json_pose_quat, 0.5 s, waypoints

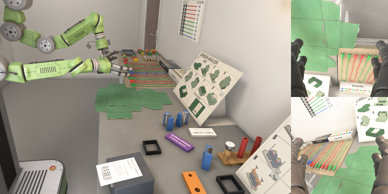R 610 -10 1062, 87 49 -5, 43 -81 -38, 126, tips 18 -74 147, 18 74 147, -18 74 147, -18 -74 147. L 533 177 1008, 25 -9 -96, 1 100 -8, 126, tips 18 74 147, 18 -74 147, -18 -74 147, -18 74 147. Base. Camera 521 -1064 1353, 19 89 -41, 98 -18 7
{"right": {"position": [0.610, -0.010, 1.062], "rotation": [0.301, -0.724, -0.042, -0.619], "gripper": 0.126, "thumb": [0.018, -0.074, 0.147], "index": [0.018, 0.074, 0.147], "middle": [-0.018, 0.074, 0.147], "ring": [-0.018, -0.074, 0.147]}, "left": {"position": [0.533, 0.177, 1.008], "rotation": [0.128, 0.002, 0.991, -0.043], "gripper": 0.126, "thumb": [0.018, 0.074, 0.147], "index": [0.018, -0.074, 0.147], "middle": [-0.018, -0.074, 0.147], "ring": [-0.018, 0.074, 0.147]}, "base": [0.000, 0.000, 0.000]}

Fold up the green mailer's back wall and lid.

{"right": {"position": [0.608, -0.019, 1.056], "rotation": [0.222, -0.741, -0.172, -0.610], "gripper": 0.103, "thumb": [0.018, -0.059, 0.147], "index": [0.018, 0.058, 0.147], "middle": [-0.018, 0.058, 0.147], "ring": [-0.018, -0.058, 0.147]}, "left": {"position": [0.532, 0.177, 1.009], "gripper": 0.103, "thumb": [0.018, 0.059, 0.147], "index": [0.018, -0.058, 0.147], "middle": [-0.018, -0.058, 0.147], "ring": [-0.018, 0.058, 0.147]}}
